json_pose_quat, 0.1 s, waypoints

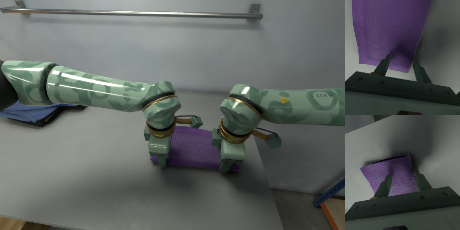R 510 -93 853, 14 -1 -99, -99 1 -14, 60. L 506 78 851, 14 0 -99, -99 0 -14, 60. Base. Head 8 40. Camera 209 12 1252, 76 11 -64, 14 -99 0
{"right": {"position": [0.510, -0.093, 0.853], "rotation": [0.048, -0.703, 0.707, -0.052], "gripper": 0.060}, "left": {"position": [0.506, 0.078, 0.851], "rotation": [0.051, -0.706, 0.704, -0.049], "gripper": 0.060}, "base": [0.000, 0.000, 0.000], "head": [0.141, 0.698]}

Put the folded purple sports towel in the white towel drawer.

{"right": {"position": [0.511, -0.093, 0.845], "rotation": [0.050, -0.703, 0.707, -0.053]}, "left": {"position": [0.505, 0.078, 0.843]}}
